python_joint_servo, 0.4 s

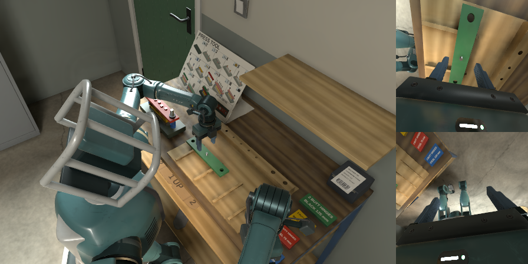R joints 140 43 -109 105 -51 98 -121, 375 -181 337, 0 0 -100, 0 -100 0, 110. L joints 71 86 -72 119 -92 90 -29, 354 393 92, 0 1 -100, 88 47 0, 61. Torso joints 337. Base. Camera 194 -481 1055, 10 70 -71, 99 -14 0
right.servo_j([2.446, 0.749, -1.894, 1.837, -0.898, 1.706, -2.113])
right.gripper.move(0.110)
left.servo_j([1.233, 1.498, -1.261, 2.072, -1.608, 1.565, -0.510])
left.gripper.move(0.061)
torso.move(0.337)
base.move(0.000, 0.000, 0.000)

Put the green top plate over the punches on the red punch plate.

left.servo_j([1.162, 1.469, -1.307, 2.062, -1.677, 1.467, -0.487])
